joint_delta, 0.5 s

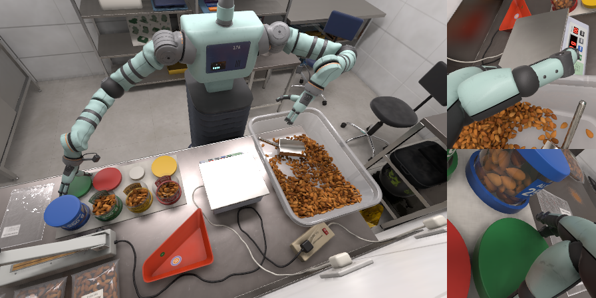R joints -8 56 20 76 59 -63 42, 338 -700 19, 1 0 -100, 71 -71 0, 81, tips 12 -17 101, 22 119 84, 3 110 100. L joints 60 71 -38 123 122 -90 51, 386 168 266, -26 -2 -96, -71 68 18, 26, tips 85 -31 68, 19 -68 88, 4 -71 93. Torso joints 314. Base. Camera 836 -293 838, -52 23 -82, 30 95 7

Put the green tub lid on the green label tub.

R502502500498502498499500t503502501i500500500m500499502 L500500500500500500500501t500500500i500500500m500500501 B500500500
